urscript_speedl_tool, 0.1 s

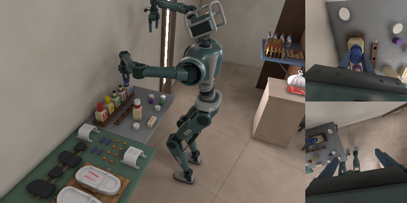R 14 522 1763, 0 100 0, 42 0 91, 110. L -201 830 1451, 1 100 0, 76 0 -64, 33. Base. Camera 985, 1 58 81, 100 -1 0

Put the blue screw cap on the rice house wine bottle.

speedl(in_tool([0.000, 0.000, 0.000, 0.00, 0.00, 0.00]), a=5) # right
rq_move(0) # right
speedl(in_tool([-0.001, 0.005, 0.000, -0.06, -0.04, 2.14]), a=5) # left
rq_move(255) # left
set_base([0.000, 0.000, 0.00])
